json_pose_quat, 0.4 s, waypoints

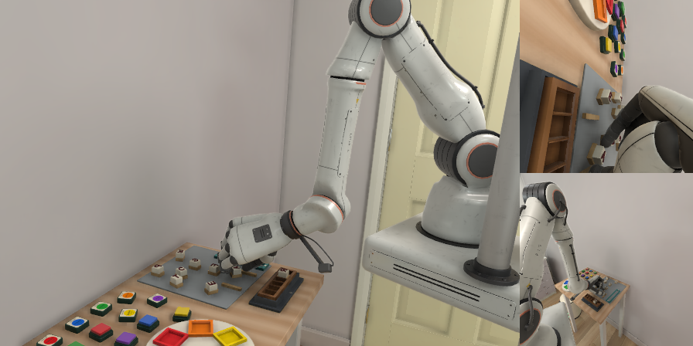R 467 276 831, 65 -26 -71, 38 93 0, 16, tips 21 40 176, 21 92 178, 9 62 106, -14 57 93, -31 55 84. Base. Camera -256 968 1326, 67 -70 -24, -71 -70 6
{"arm": {"position": [0.467, 0.276, 0.831], "rotation": [0.375, 0.178, 0.907, -0.072], "gripper": 0.016, "thumb": [0.021, 0.040, 0.176], "index": [0.021, 0.092, 0.178], "middle": [0.009, 0.062, 0.106], "ring": [-0.014, 0.057, 0.093], "little": [-0.031, 0.055, 0.084]}, "base": [0.000, 0.000, 0.000]}

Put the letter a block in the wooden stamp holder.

{"arm": {"gripper": 0.007, "thumb": [0.021, 0.047, 0.176], "index": [0.022, 0.085, 0.178], "middle": [0.009, 0.062, 0.105], "little": [-0.030, 0.056, 0.084]}}
